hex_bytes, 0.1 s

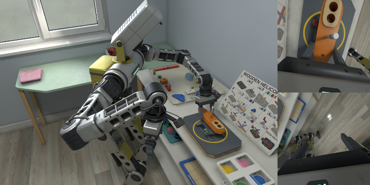R 34 577 524, 0 100 0, -34 0 -94, 110. L 356 808 930, 10 95 -29, -95 0 -33, 58. Base. Camera 917, -2 57 82, 100 4 0

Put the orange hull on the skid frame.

8008008008008008000007F5800823800800800916800800800
